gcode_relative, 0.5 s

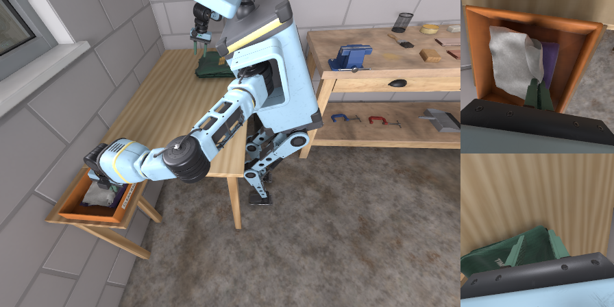R 408 -327 990, 25 1 -97, 97 1 25, 44. L 598 510 849, 35 1 -94, -94 1 -35, 4. Base. Camera 49 820 1481, 14 -62 -77, -99 -12 -8

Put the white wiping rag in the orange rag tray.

T1 G91 G1 X0.0 Y0.0 Z0.0 A0.0 B0.0 C0.0 S45.0
T2 G91 G1 X-3.9 Y-0.9 Z-1.2 A-0.2 B-8.2 C0.2 S0.0
